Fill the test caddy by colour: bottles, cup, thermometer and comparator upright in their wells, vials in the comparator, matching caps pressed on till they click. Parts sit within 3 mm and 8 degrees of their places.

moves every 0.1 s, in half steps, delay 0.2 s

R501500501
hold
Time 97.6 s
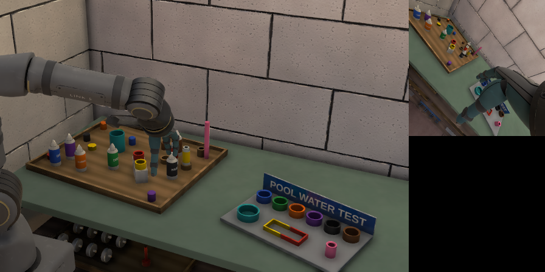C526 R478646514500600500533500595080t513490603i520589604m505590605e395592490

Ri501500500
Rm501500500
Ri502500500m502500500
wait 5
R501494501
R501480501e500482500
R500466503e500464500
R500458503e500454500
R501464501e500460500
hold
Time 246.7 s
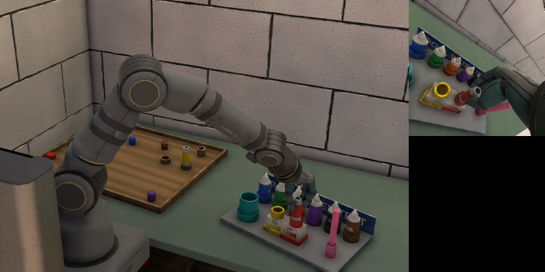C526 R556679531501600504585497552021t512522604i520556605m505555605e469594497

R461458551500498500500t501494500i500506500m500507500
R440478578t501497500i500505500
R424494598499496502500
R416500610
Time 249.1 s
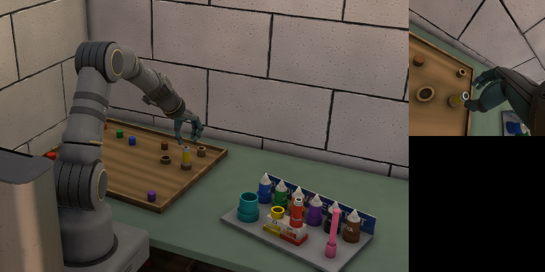C526 R488684619500600500580500559034t513516604i520563605m505563605e443599537

hold
hold
hold
R501498498
R503498497
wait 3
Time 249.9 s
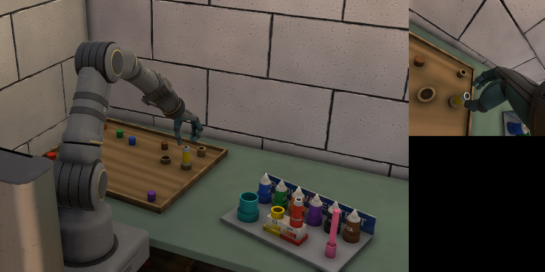C526 R488684619500600500580500560034t513516604i520563605m505563605e443599537

hold
R500510500
R500522500
R500538500498498499500
R500546500t500503500i500497500m500497500
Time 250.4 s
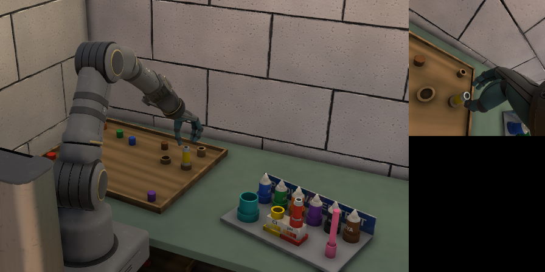C526 R488686619500600500580500560034t513516604i520563605m505563605e443599538

R500542500t500504500i500498500m500499500
R501534498t500508499i500496500m500497500
Rt500501500i500499500m500499500
R503510500t500504499i500497499m500497499
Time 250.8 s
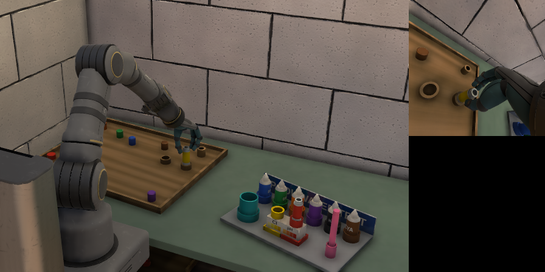C526 R487693619500600500580500560029t513520604i520561605m505561605e442602541

Rt500497500i500499500m500499500
Rt500501500i500497500m500498500
Rt500502501i500496501m500496501
Ri500496500
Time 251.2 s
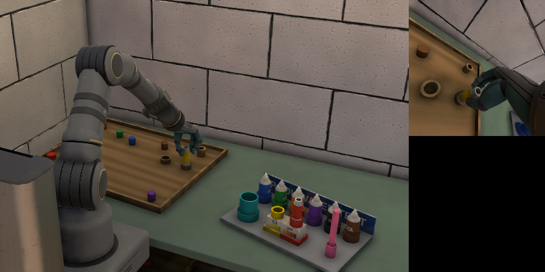C526 R488694619500600500580500560025t513521604i520558605m505559605e442602542

Rt500504500i500495500m500495500
Rt500505500i500494500m500495500
Rt500505500m500495500
Rt500500499i500500499m500495500
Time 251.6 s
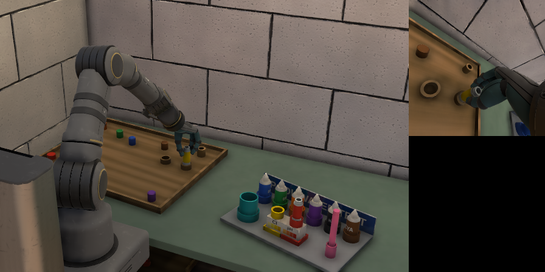C526 R488694619500600500580500560017t513524605i520554606m505554605e442602542

Rt500505499i499497499m500499499
Rt501510497i499495498m500498498
Rt501512497m500497498
R501496498t501509498m500497499
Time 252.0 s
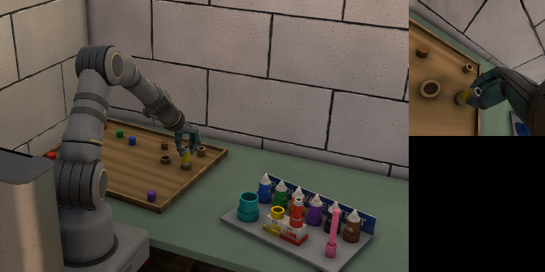C526 R488694619500600500580500560016t513524605i520553606m505553605e442602542

R501484498
R500470500
R500460500e509484479
R500460500t501509497m500496498
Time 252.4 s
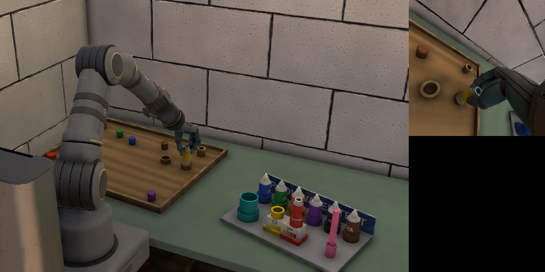C526 R487692619500600500580500560016t513524605i520553605m506553605e442602541

R501470498
hold
Rt501510498
hold
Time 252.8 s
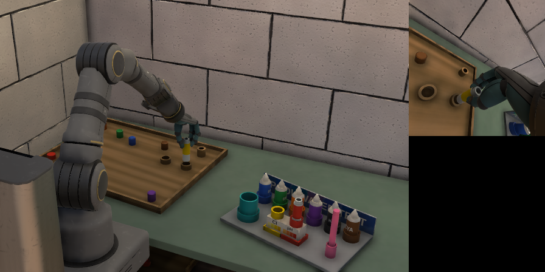C526 R487687619500600500580500560015t513525604i520552605m506553605e443599538

R502500501
hold
hold
R513490484
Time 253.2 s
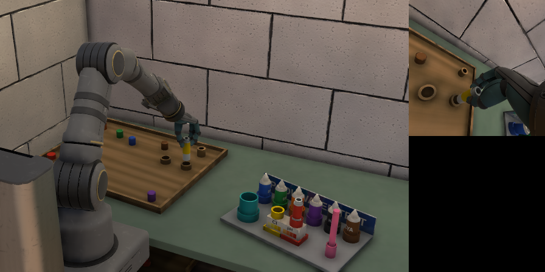C526 R487687619500600500580500560015t513525605i520553605m506553605e444600538

R526480464
R547466438502498501500
R561458418502496501500
R573458403502494501500
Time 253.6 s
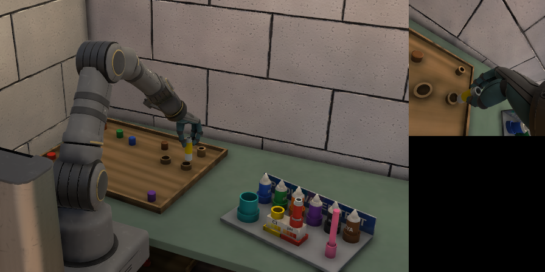C526 R491684614500600500580500561015t513525605i520553605m506553605e445597534

R577462395500494500500t502510497
R581468390500494500500t502511496i499494498
R581470390500494500500m499495498
R582472389500494500500
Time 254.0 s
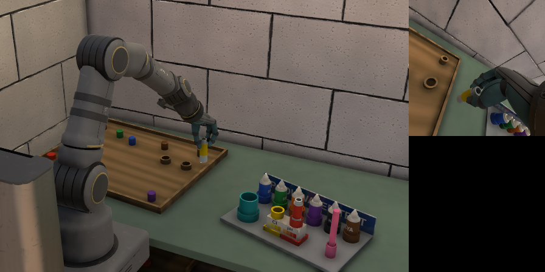C526 R503678597500600501577500563015t513525604i520553605m506553605e448591522

R584472390501494498500
R584472390500494500500
R584472390500494500500
R582472389500494500500
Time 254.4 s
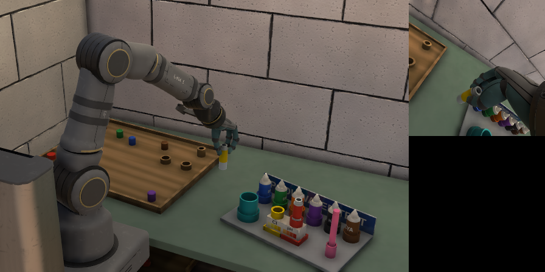C526 R517673579500600502575499566015t513525604i521553605m505553605e451588511

R583474387500492500500
R585478389
R584486390503494500500
R580510395503494500500
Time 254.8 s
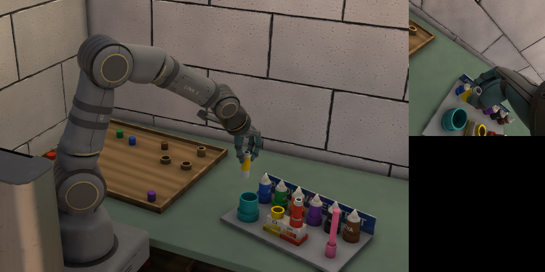C526 R531668560499600502573499568015t513525604i521553605m505553605e453588505

R571532403501494498500
R557542423
R544538443498496499500
R526524467
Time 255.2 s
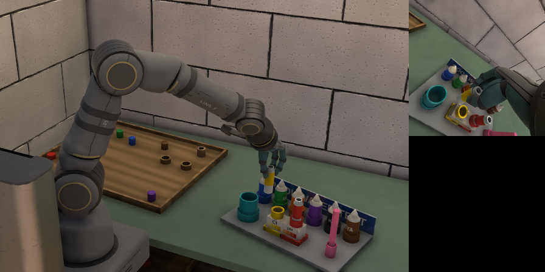C526 R543672544499600503571498570015t513525604i521553605m505553605e460590501

hold
R503504497
R500500500500500500500
hold
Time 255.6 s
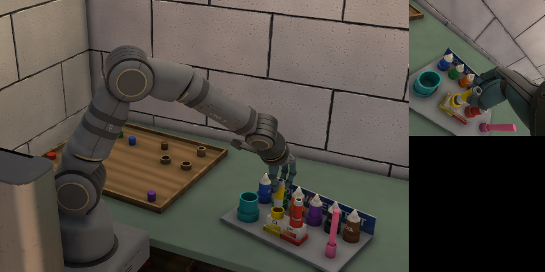C526 R546675539500600503570498571015t513525604i521553605m505553605e464591499

hold
R499506502503500497500
R497512500504500495500
R497516500
R497514500
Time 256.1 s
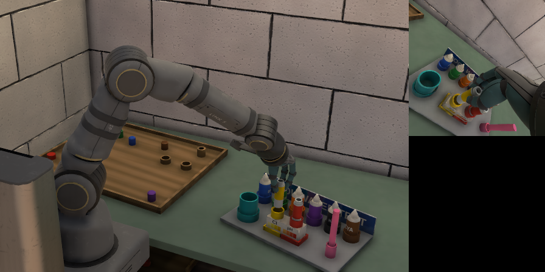C526 R546676539501600504570497571015t513525604i521553605m505553605e464591499

R500514500
R500514500
R500516500
R499520502
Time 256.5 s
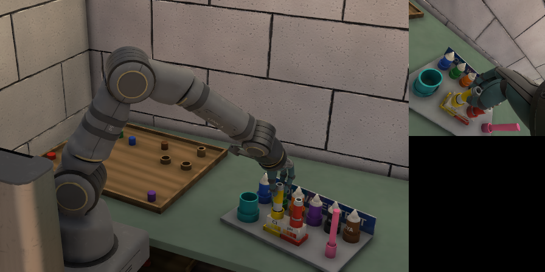C526 R546678539502600504570496571015t513525604i521553605m505553605e465592498

R502522501
R502522501
Rt500511497i498493498
R499508502
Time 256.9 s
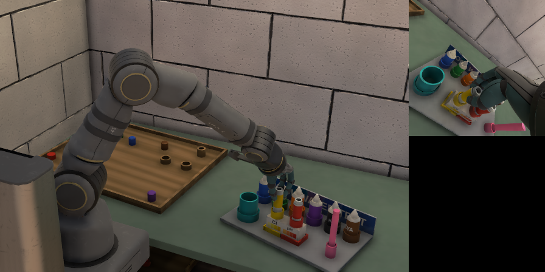C526 R546682539502600504570496571015t513525604i521553605m505553605e467593498

hold
hold
hold
hold
hold
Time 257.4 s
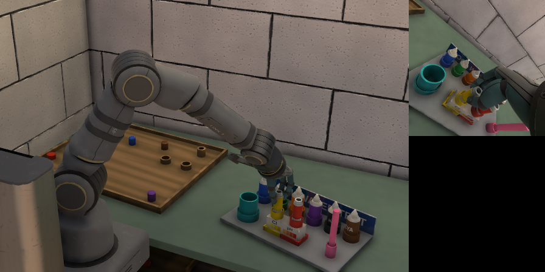C526 R546683539502600504570496571015t512525604i520553605m505553605e467593498

hold
R500502503
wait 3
R500500500500496500500t501508498i500495499m500497499
R500500500500494500500t500503500i500498500m500499500
Rt500499500i500501500m500501500
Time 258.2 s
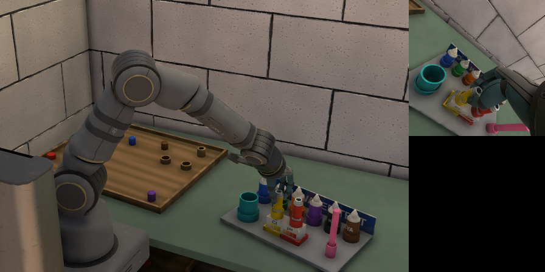C526 R546683540502600504570496572015t512525604i520553605m505553605e467593498

R500496503t500499500i499501500m500501500
R500480503t500498500i499502500m500502500
R500458503t500498500i500503500m500503500
R494444511500498500500t500494500i500507500m500506500
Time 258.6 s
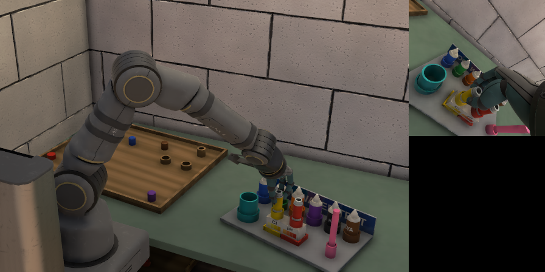C526 R546682540502600504568496573019t512523604i520554606m505554605e467593498

R483444525500496500500t501498500i500503500m500502500
R464462554500490500500t501494500i500506500m500506500
R446486580500486500500i500505500m500505500
R432504600499482502500
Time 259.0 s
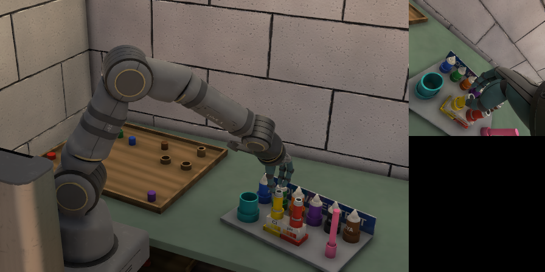C526 R543673543502600505566495575027t512519604i520559606m505559605e462590499

R424514611499480502500
R420516615497478500500
R420518618500478500500
R420518618500478500500
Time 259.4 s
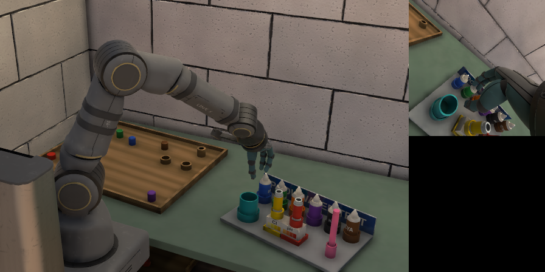C526 R531675561501600504558496582035t513516604i520564606m505563605e459589503

R421518617499478502500
R420518615499478502500
R420518615498478499500
R419516617500480500500
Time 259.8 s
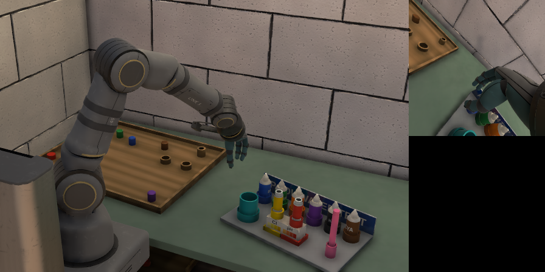C526 R518678580500600503547497588035t513516604i520564606m505563605e459590509

R420516618500480500500
R421516617500480500500
R421518617498478499500
R420518615498478499500
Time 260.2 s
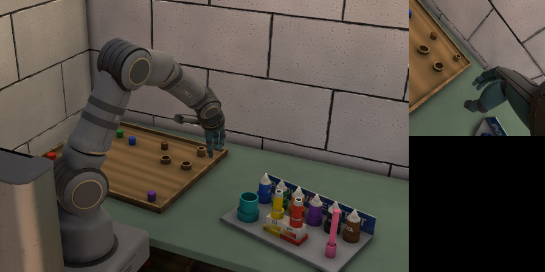C526 R504681600500600502536498593035t513516604i520564606m505563605e460593518

R419518617500478500500
R420516615500478500500
R420518615500478500500
R420520615500480500500
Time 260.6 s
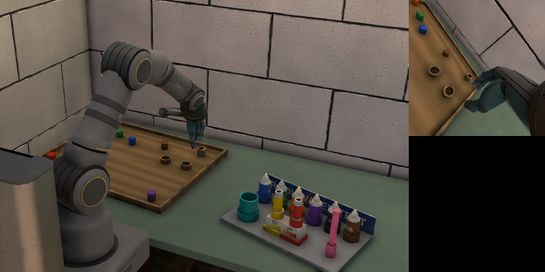C526 R491684619500600501524499597035t513516604i520564606m505563605e459599531

R421524614500480500500
R426536607500480500500
R431548598500482500500
R444550578500486500500
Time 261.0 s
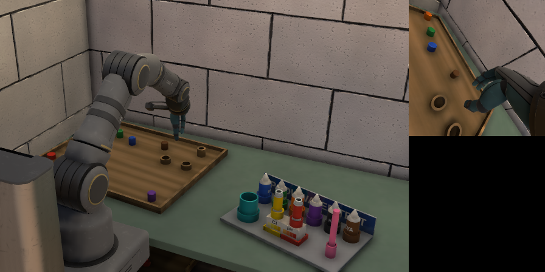C526 R477688638500600500512500599035t513516604i520564606m505563605e456609544

R461542558500490500500
R478526534
hold
hold
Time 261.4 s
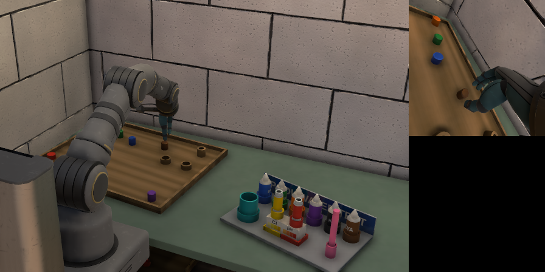C526 R469696650500600500505500600035t513516604i520564606m505563605e454620553

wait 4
R503498497
hold
hold
R501498498
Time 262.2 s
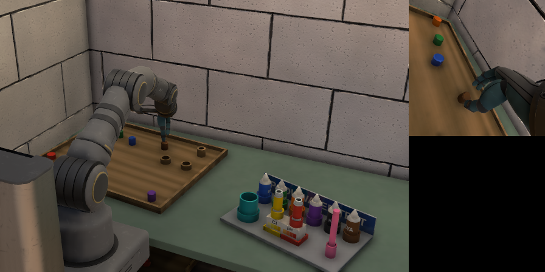C526 R469696650500600500505500600035t513516604i520564606m505563605e454620553

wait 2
R500516500500498500500
R500532500t500503500i500496499m500497500
R500542500t500504500i500497500m500498500
R503538500t501508499i500495499m500497499
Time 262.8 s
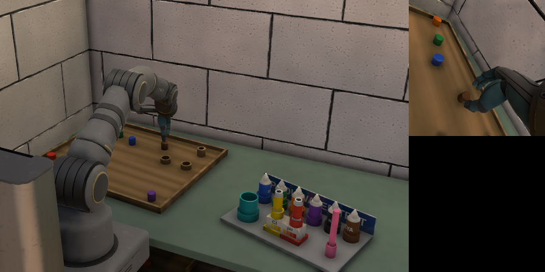C526 R469697650500600500504500600035t513516604i520564606m505563605e454621553

R501526498t500501500i501500500m500499500
Rt500504499i500498499m500497499
Rt499498500i500501500m500499500
Rt500500501i500498500m500498500
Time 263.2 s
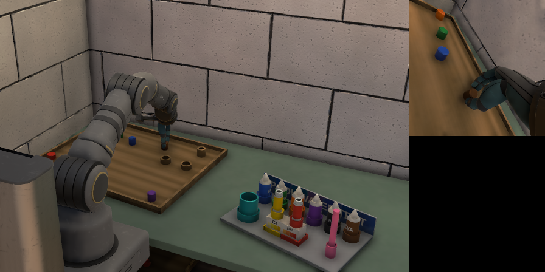C526 R469703650500600500504500600027t513521604i520560605m505561605e455624554

Rt500502501i500497501m500496501
hold
Rt500505500i500496500m500496500
Rt500505500i500494500m500495500
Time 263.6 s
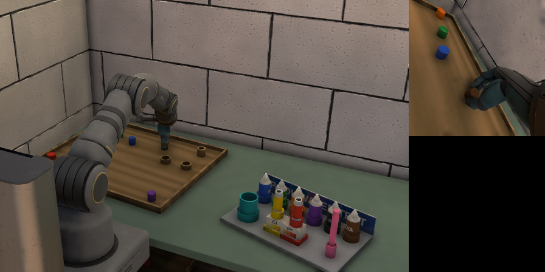C526 R469703650500600500504500600022t513522605i520558606m505557605e455624554

Rt500505500i500494500m500495500
Rt500501500i500498500m500499500
Rt500506498i500499499m500499499
Rt501510497i499497498m500497498
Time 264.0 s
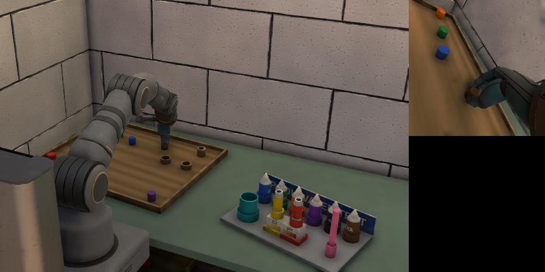C526 R469703650500600500504500600017t513523605i520554606m505554606e455624554

Rt501513496i499495498m500495498
Rt501511497m500495498
R501486498i499494499m500494498
R501470498
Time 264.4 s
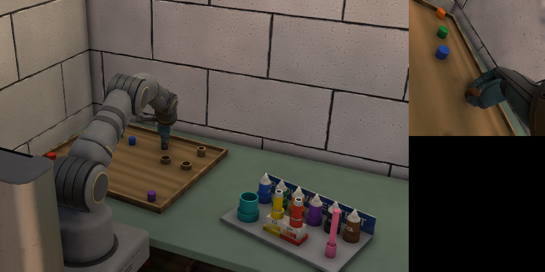C526 R469703650500600500504500600016t513526604i520554605m505554605e455624554

R503460500
R502460501
R500472500
hold
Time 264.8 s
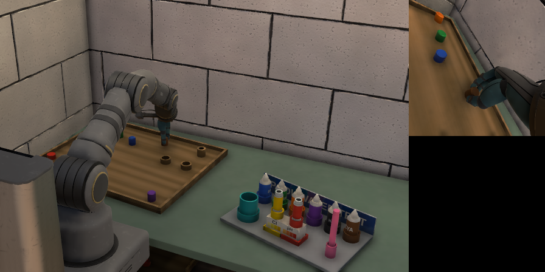C526 R469698650500600500504500600016t513526604i520554606m505554605e454621553

hold
R501498498
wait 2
R514490486500504500500
R532480470500510500500
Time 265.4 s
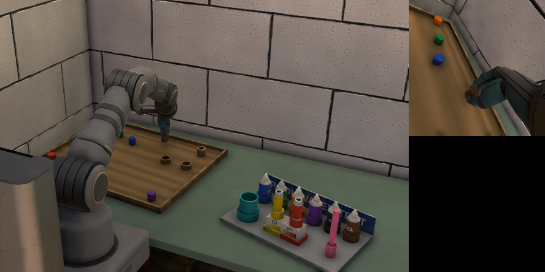C526 R469696650500600500504500600016t513526604i520554606m505554605e454620553

R555468447500516500500
R575460429500522500500
R587460414500526500500
R595464407500528500500
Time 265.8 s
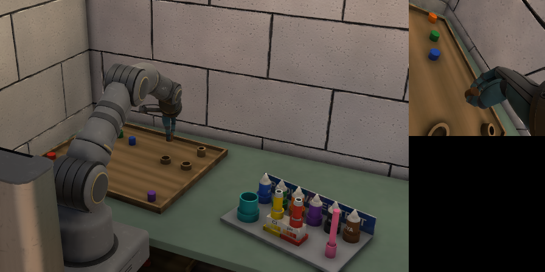C526 R478691641500600500514500599016t513526604i520554606m505554605e456614548

R598472404500528500500
R601476404500528500500
R602480402500528500500
R602480402500530500500
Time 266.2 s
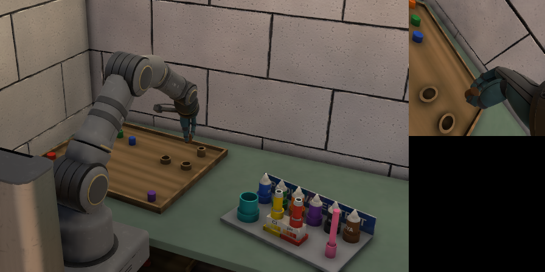C526 R493687628500600501528499596016t513526604i520554606m505554605e459604538

R599480403500530500500
R599480403500530500500
R599480403500530500500
R602480402499530502500
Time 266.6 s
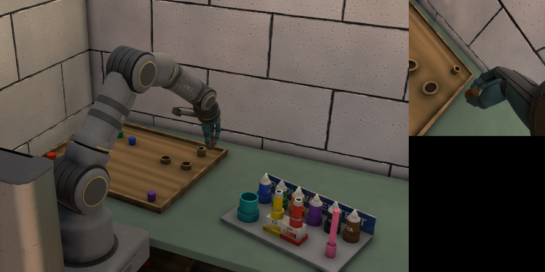C526 R509683611500600501544499590016t513526604i520554606m505554605e462599529

R601480404497528500500
R599480403498528499500
R599480403500528500500
R599480403500530500500
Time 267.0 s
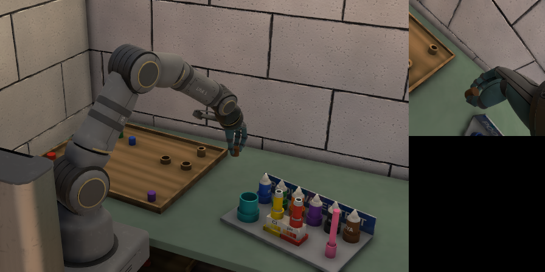C526 R526680595500600501558499581016t513526604i520554606m505554605e464597523

R601480404500530500500
R601480404500530500500
R601480404500530500500
R599480403498530499500
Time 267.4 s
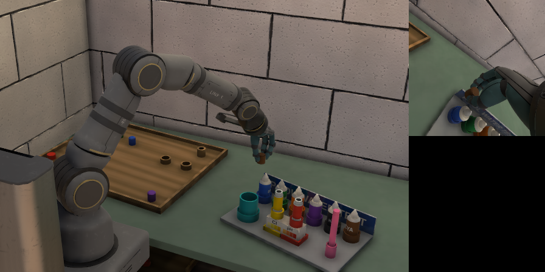C526 R543677579500600501571499570016t513526604i520554606m505554605e467597518

R599480403498530499500
R599478403500530497500
R601480404501528498500
R601480404501528498500
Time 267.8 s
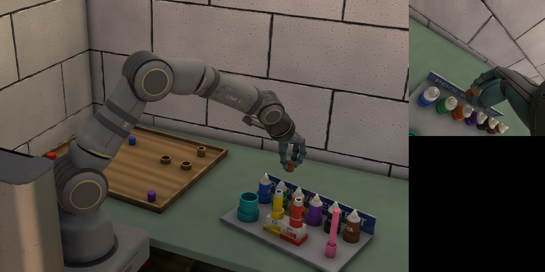C526 R560673562501600501582499557016t513526604i520554606m505554605e472599516

R601486404500528500500t499510497i499494498
R599494405498530499500
R594514409498528499500
R585534417500526497500
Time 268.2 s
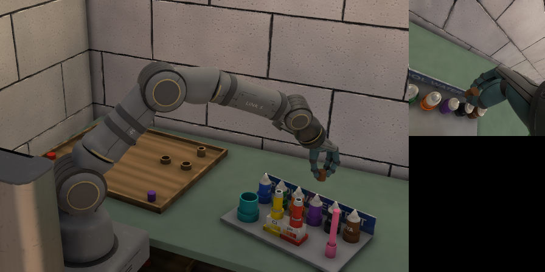C526 R577671546501600501591499542016t512525604i520554605m505554605e480605514

R568544434501520498500
R550538451501516498500
R530524473t502511497
R513512487
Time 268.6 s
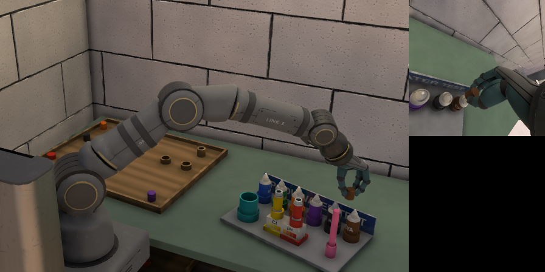C526 R589677534501600501595499530016t512525604i520553605m505554605e489615512

hold
hold
hold
hold
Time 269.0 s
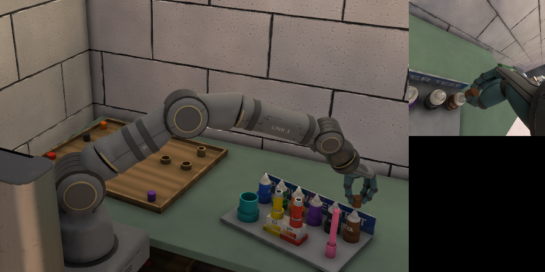C526 R591678532502600501596498528016t513525604i520553605m505554605e490617511

hold
hold
R499498502
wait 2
R500506503497500503500
R500512503496500505500
R500514503
R500514503
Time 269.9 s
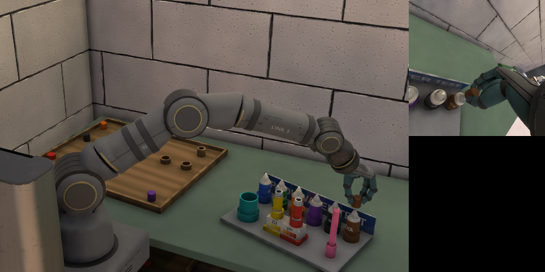C526 R591680532500600500596500528016t513525604i520553605m505554605e490617512

R499512502
R499514502
R499516502
R500518500
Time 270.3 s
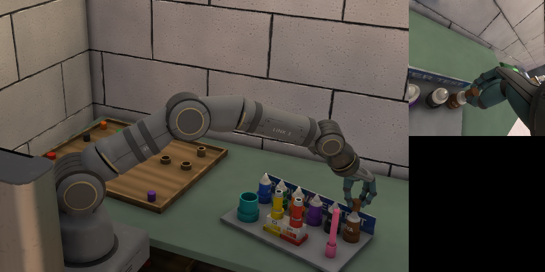C526 R591682532500600500596500528016t513525604i520553605m505554605e491618512

R500520500
R500520500t501508498i499496499m500496498
R500514500500504500500t500503500i500499500m500499500
R500506500500506500500t500499500i500501500m500501500
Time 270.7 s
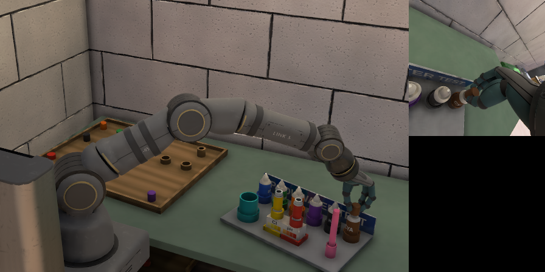C526 R591685532500600500596500528016t513525604i520554605m505554605e491619512

Rt500499500i500501500m500502500
R499498502t500498500i500502500m500502500
R499490502t500498500i500503500m500503500
R499480502t500495500i500506500m500505500
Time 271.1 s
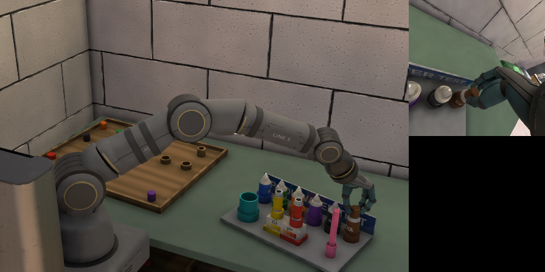C526 R591686532500600500597500526020t513523605i520555606m505556605e491620513

R499470502t500494500m500505500
R502468501m500504500
R502476501501500498500t500498500
R500488500
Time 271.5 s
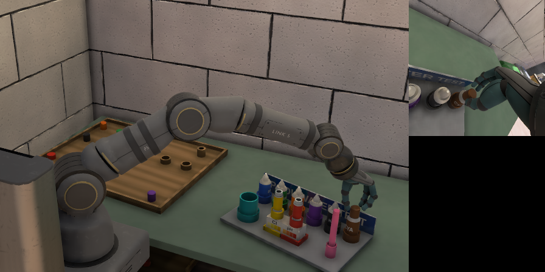C526 R591682532500600500597500526030t513518605i520561606m505561605e491618513

hold
Rt500505500i500496500m500497500
Rt500507500i500494500m500495500
Ri500494500m500495500
